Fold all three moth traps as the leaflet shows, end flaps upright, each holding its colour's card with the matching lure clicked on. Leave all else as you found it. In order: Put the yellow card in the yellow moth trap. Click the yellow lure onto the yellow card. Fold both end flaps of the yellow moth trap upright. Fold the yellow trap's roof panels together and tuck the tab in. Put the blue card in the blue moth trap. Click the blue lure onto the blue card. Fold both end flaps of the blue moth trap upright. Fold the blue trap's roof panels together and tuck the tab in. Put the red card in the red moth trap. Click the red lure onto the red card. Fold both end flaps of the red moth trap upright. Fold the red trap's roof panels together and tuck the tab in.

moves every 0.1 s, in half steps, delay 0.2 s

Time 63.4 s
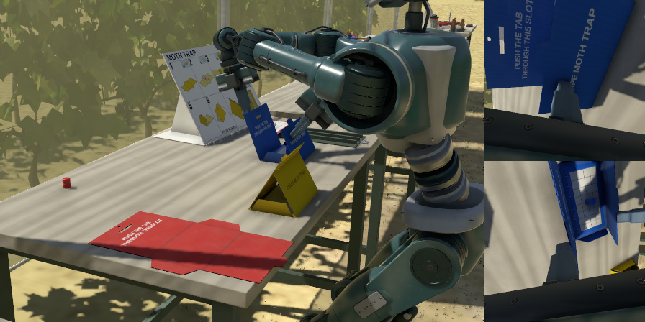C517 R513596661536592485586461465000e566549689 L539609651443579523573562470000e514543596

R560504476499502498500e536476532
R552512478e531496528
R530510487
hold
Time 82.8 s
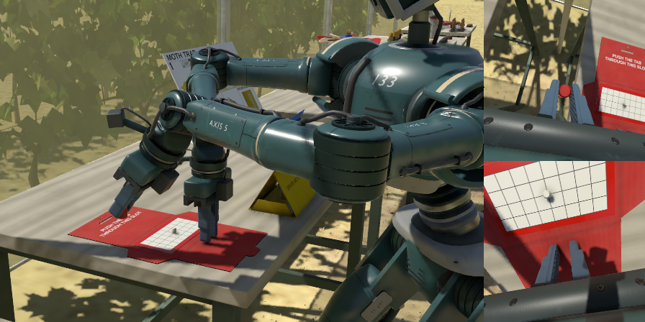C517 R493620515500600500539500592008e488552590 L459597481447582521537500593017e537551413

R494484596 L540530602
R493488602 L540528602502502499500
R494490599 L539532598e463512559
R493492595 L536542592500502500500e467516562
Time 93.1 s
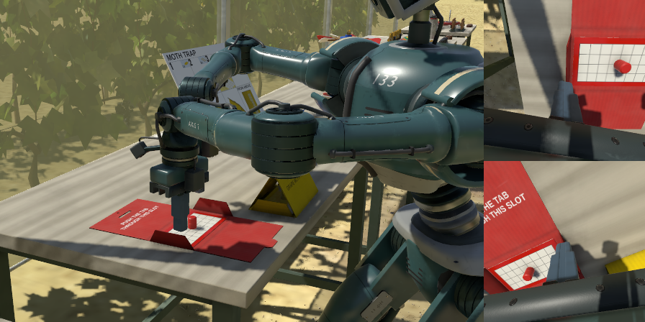C517 R479614554501600500566500575000e504550624 L482615501499600500566500576000e522554438

R414506493501562502500 L565506492500562500500e514498469
R416510480501560502500 L565508496499562498500e512494474
R417512470501560502500 L566510501499560498500
R416512464501562502500e461502430 L566512505500560500500
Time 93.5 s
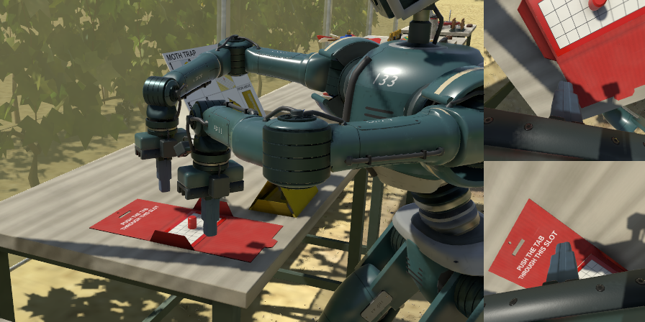C517 R461615552500600500592500538000e499550617 L496616499499600500593500538000e525554430

R416512461501562502500e466498427 L567512507500562500500
R418512460502560503500e466508420 L567512507500562500500
R420512464502558503500e475512422 L564514506499558498500
R426512465499556503500 L559514509500554500500
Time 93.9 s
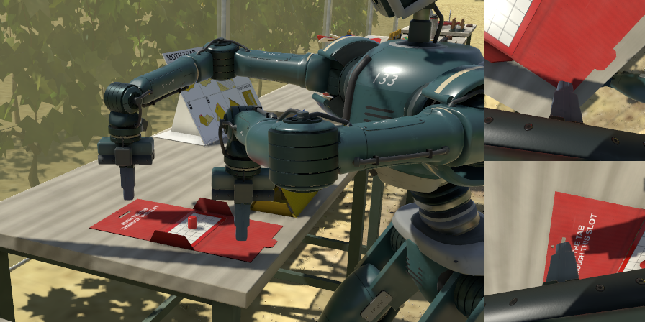C517 R443618544501600501600499493000e491551601 L511619500500600500600500492000e527555428

R448520475499540503500 L544524507500540500500
R470528485499522503500 L523530503500522500500
R487532494501508502500 L510530501499508498500
R496524498 L503522501
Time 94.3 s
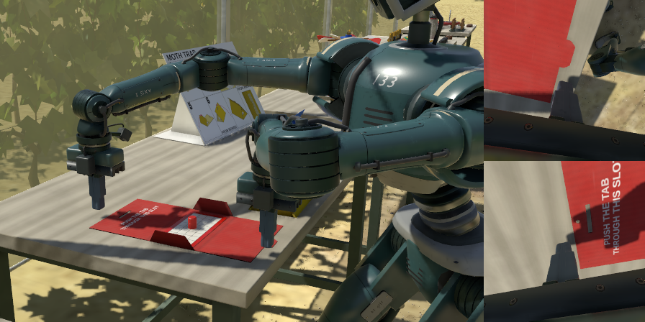C517 R431622539501600500593499463000e487555588 L520624501500600500593500463000e527557428

R500512500 L500512500
R500504500
R500502500
hold
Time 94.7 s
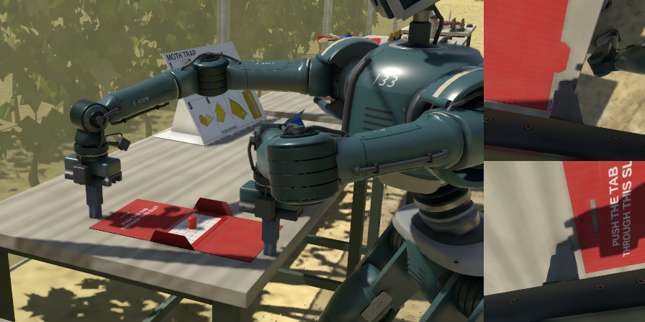C517 R431625538500600500593500462000e487556586 L521626501500600500592500462000e527559428

R502502499 L498504501
R510502494 L494504506
R519502489 L489502513
R519502489 L485502514503498501500
R514500492 L487500510
R509490495 L490490506
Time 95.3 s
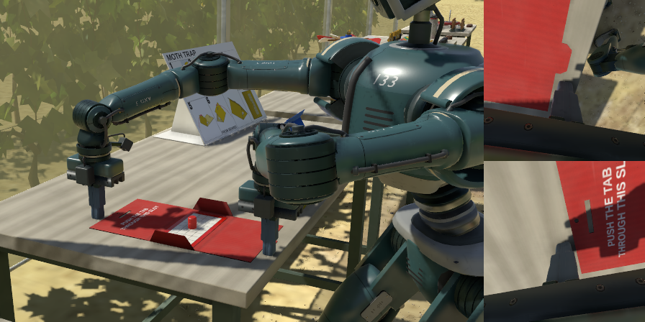C517 R433625537500600500593500462000e487556588 L520626503500600499593500462000e526559430

R505478497 L493478504
R507466496499498498500 L490466503
R510460494 L488462503
R512458493 L486464504
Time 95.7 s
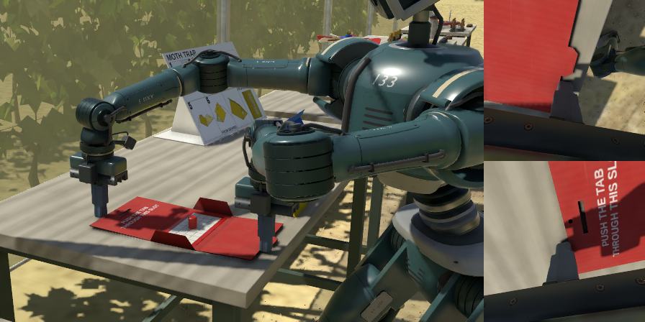C517 R434622537499600501593501462000e487554589 L519623504501600500593499462000e526557430

R512466493 L488472503
R503500498 L496498500
R492538502 L505528497
R489556504 L510546497
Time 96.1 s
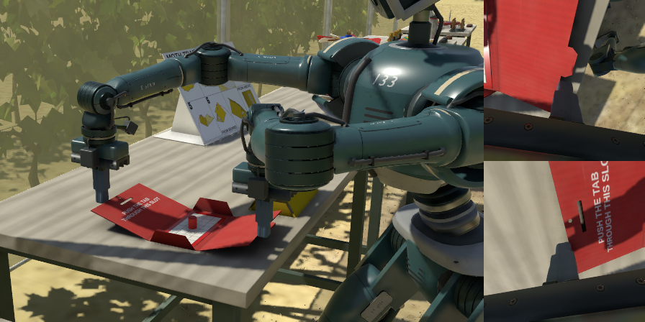C517 R436615536499600501593501463000e488551590 L518617504501600500593499462000e526555430

R492552502 L508546498e502520499
R498530501 L502526499e499504503
R506504499 L494502501e499498505
R508480498 L492480502
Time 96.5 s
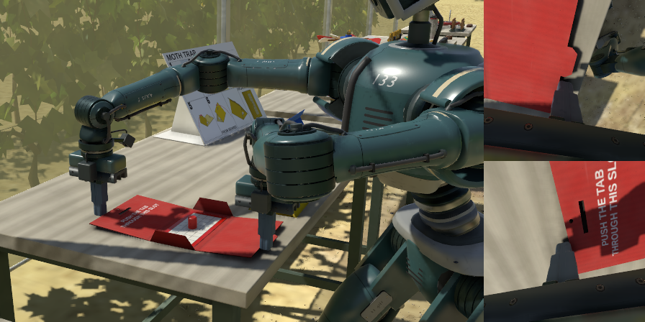C517 R434625537500600500593500463000e487556588 L519626503500600500593500463000e526558430

R509464495 L490466503
R514450492 L487454505
R520438490 L481446507
R525436487499500498500 L476446510
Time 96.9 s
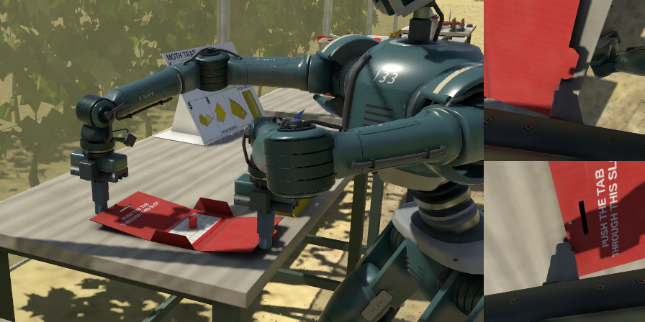C517 R435620536500600501593501463000e488552590 L518621504501600500593499463000e525555430

R529440485 L469450511500500504500
R533448485 L466458513505500516500
R531458486 L464464514512500528500
R520476490 L462470514514500536500
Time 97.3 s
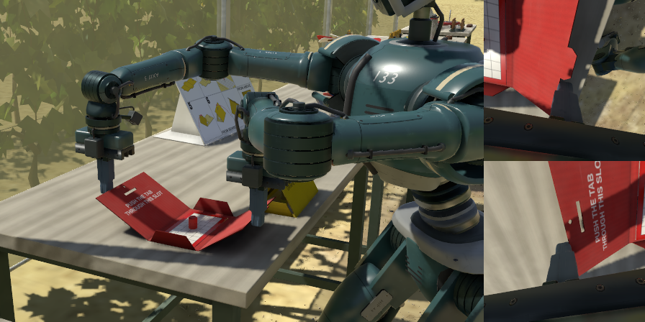C517 R440607534500600500593501463000e489546592 L513610506498600500593502463000e525550432

L458476516515500537500
L455484518512500532500
L453490519510500524500
L453496519510500524500e500500500
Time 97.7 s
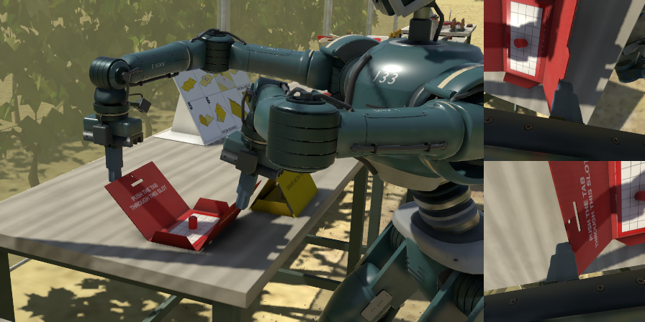C517 R444602533500600500593500463000e489544593 L504605509473596511589529464000e526548429

L455504518510500524500
L455508518510500524500
R502498499498500497500 L456512517509500523500
R510492497494500485500 L461516516509500523500
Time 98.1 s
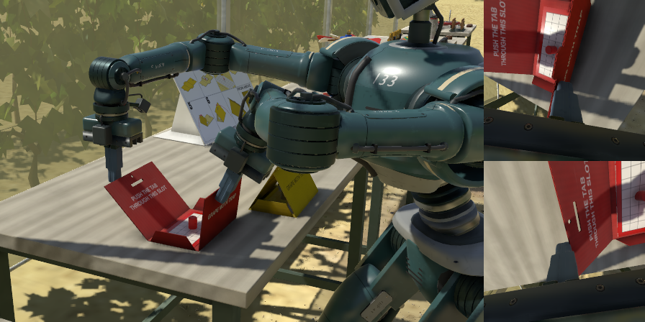C517 R443602533500600500593500463000e489545593 L494604513456588518582547467000e526550430

R521486492488500472500 L464516514508500521500
R535478484486500464500 L472514512
R549474478485500463500 L479510508502500503500
R559478474486502464500 L484506505
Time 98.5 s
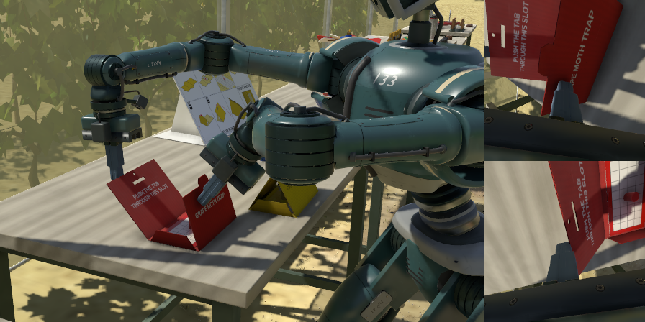C517 R447600532514599495592485463000e488546591 L486607517443579523573561470000e525554431

R564486474487502466500 L490504503
R565492473489500478500
R565498473e505494520 L498502501
R562504475e504496519
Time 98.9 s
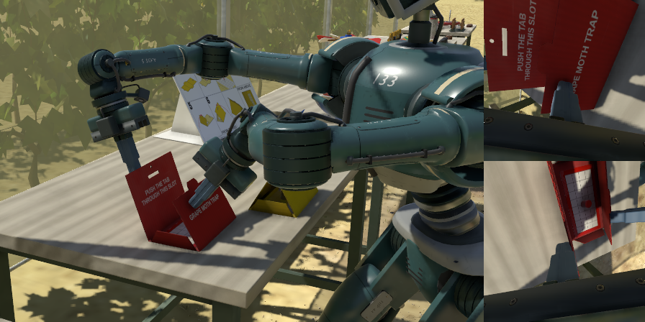C517 R459596526538591485584459466000e488549592 L483609518443579523573561471000e525555432

R553508480e502498511
R530508487e501502506
R510504497
hold
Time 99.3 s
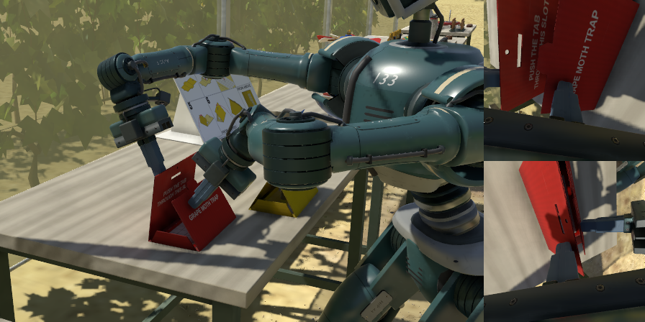C517 R472597522539591484584458467000e489548595 L483609518443579523573561471000e525555432

hold
R500500500502500499500
hold
hold
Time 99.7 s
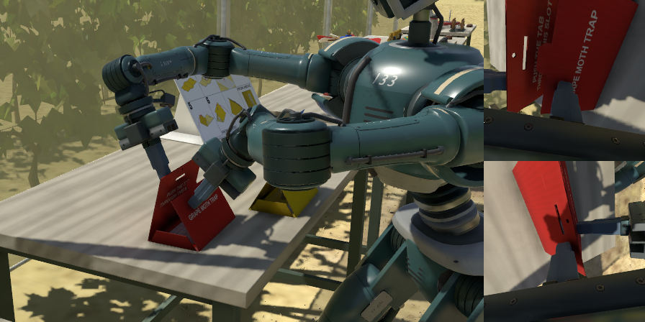C517 R472597521539591484584458466000e489548595 L483609518443579523573561471000e525555432

L503502501
hold
hold
hold
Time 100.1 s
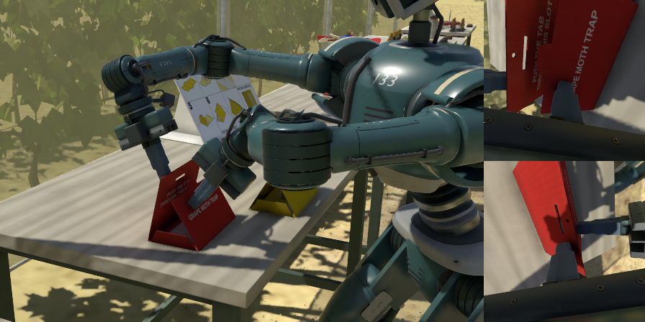C517 R472597521539591485584458466000e489548595 L484609518443579523573561471000e525555432

R521512497500498500500 L504500500500498500500
R540522493500496500500 L507502500500496500500
R530518496500496500500 L503506501
R505508501 L495510503500498500500
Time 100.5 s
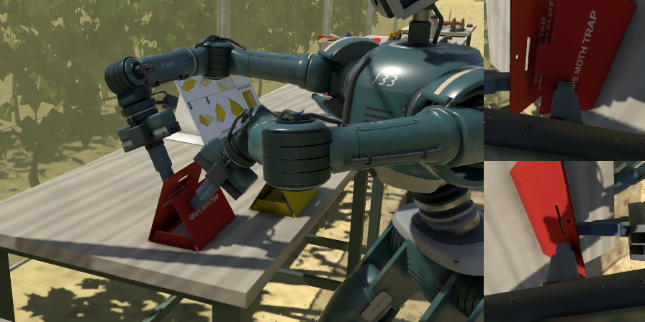C517 R476599521539591485585458468000e489549596 L484609518443579522574562472000e525555432

R495506503 L490514503
R493510504 L490516503
R493522504 L497510499
R493536504 L505508497
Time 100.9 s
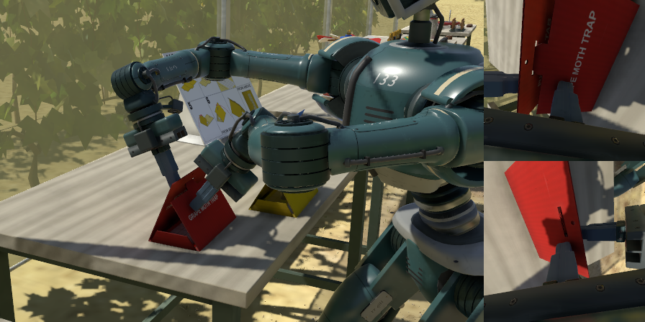C517 R476600521540591485585458468000e489549596 L484610518442579522573562472000e524556433

R493546504 L509512495
R492542502 L512518493
R496534500 L516526493
R498528501 L519532493
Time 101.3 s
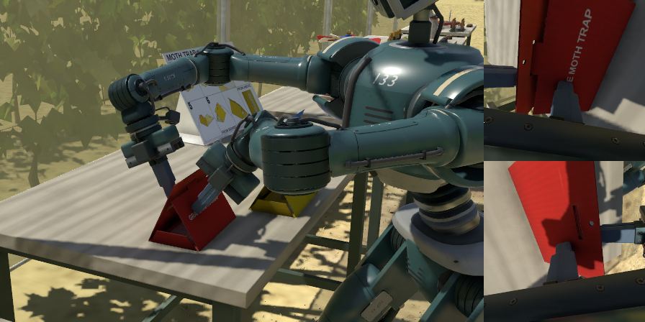C517 R475608522540591485585458468000e489553596 L486612517442578522573562472000e525558432

R501520502 L521536492
R503516501 L521534492
L513520495
R504512500
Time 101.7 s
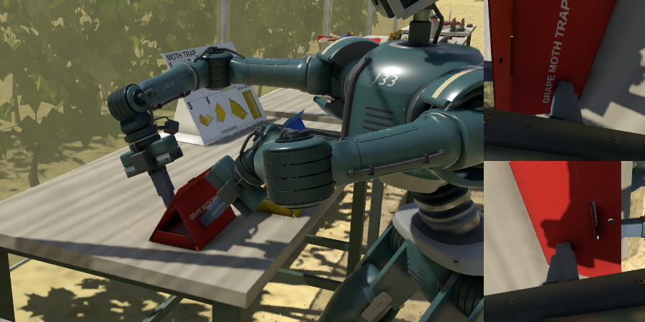C517 R474611522540590485585457468000e489555596 L490619516442579522574562472000e526562430

hold
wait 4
L497498499
hold
hold
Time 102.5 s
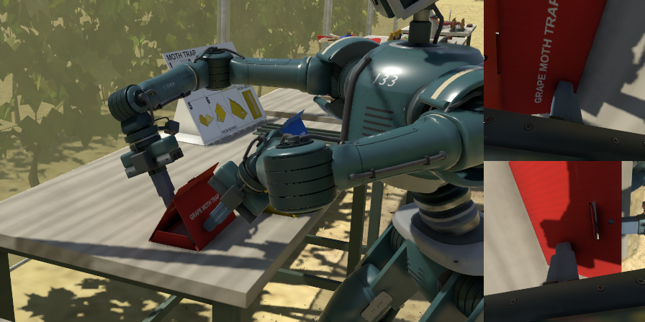C517 R475611521540590485585457468000e489555596 L491620515442579522574562472000e526562430

hold
R493502504 L507488496
R482490508 L515472494
R475462508502500503500 L519450493498500497500e501460490
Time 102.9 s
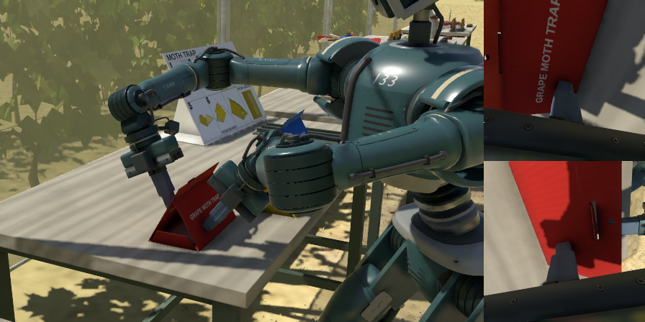C517 R474611522540590485585457468000e489555596 L491618515442579522574562472000e526562430

R474434511502500508540e499484498 L519432493497500490500e501442495
R481418518504500511540e507452512 L517416490495500484500
R492416533505500513540e514438527 L515408482493500481540
R511426554504500514540 L518414459492500479540
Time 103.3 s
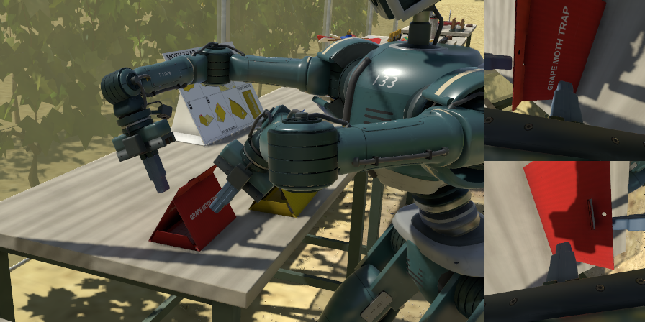C517 R469599525536593487587462468007e489549596 L495605513448583520578556471000e527551428

R527450577504500511540 L521430437491502477540
R533460587504500511540 L522444419491502477540
R536464588505500513540 L523454410492500479540
R534468585504500511540 L524460407493500481540
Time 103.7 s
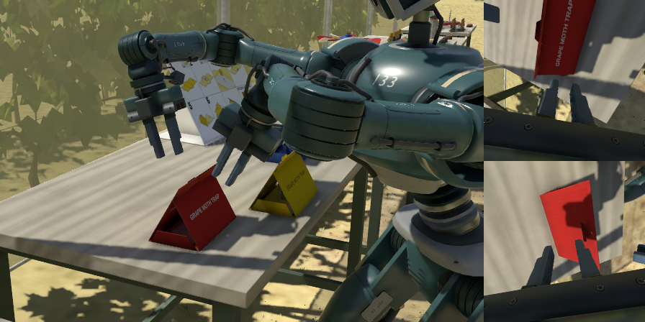C517 R473586540526596490590472466043e496542611 L499588501462591515585541468028e534540419

R533470578505500509537 L521464413492500482540
R524478560504500507500 L514472434494500485540
R515486537503498505500 L509484457497500490533
R506494518 L504494479
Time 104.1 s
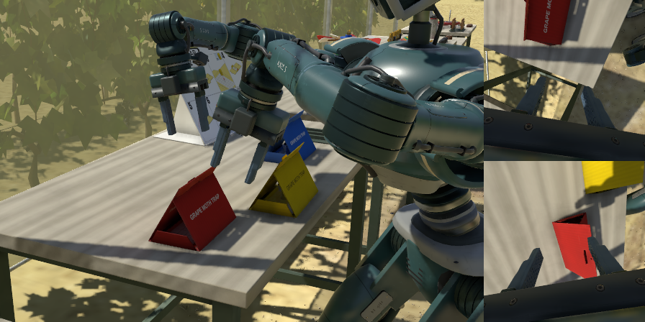C517 R480580556517598493592481465079e506541625 L504580483474596510590528466064e544538408

R501498506 L500498493
hold
hold
hold
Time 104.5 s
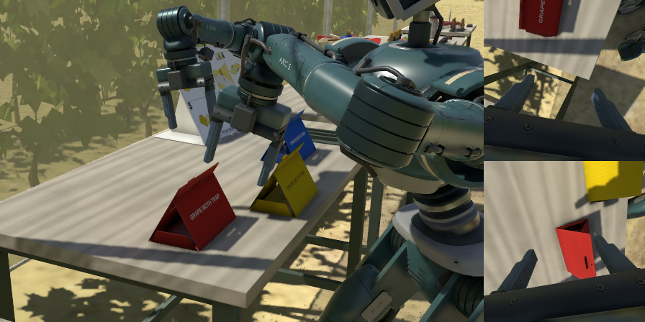C517 R481579559517598494592482466089e508541627 L504579481475596510590527466088e546538407

hold
hold
L500502500
hold
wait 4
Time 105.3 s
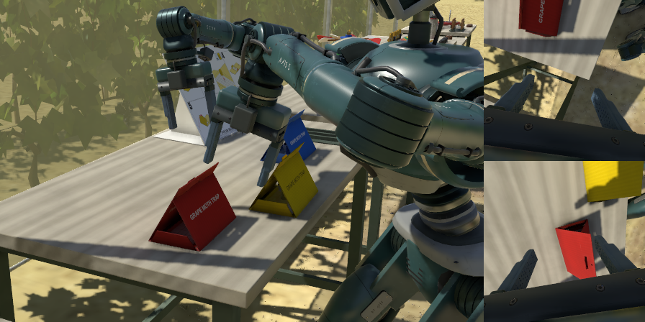C517 R481579558517598494592482466089e508541626 L504579481475596510590527466088e546538407

hold
hold
hold
hold
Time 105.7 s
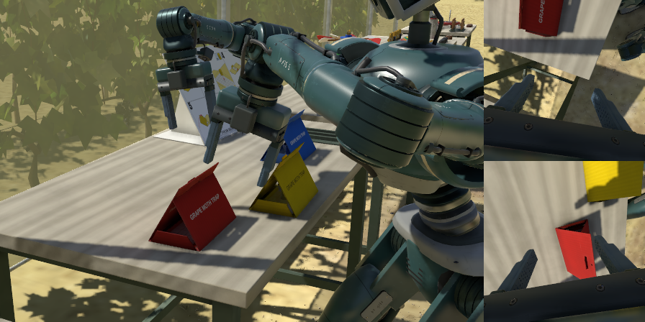C517 R481579558517598494592482466089e508541626 L504579481475596510590527466088e546538407

hold
hold
hold
hold
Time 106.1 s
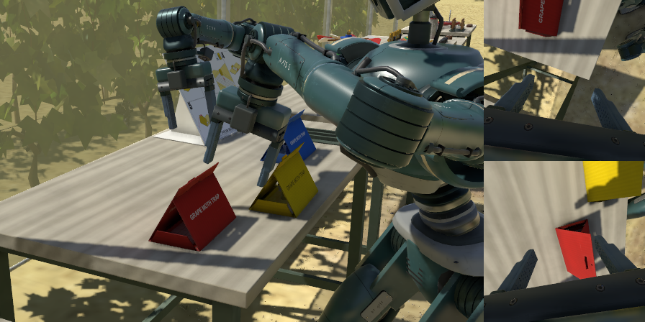C517 R481579558517598494592482466089e508541626 L504579481475596510590527466088e546538407

done
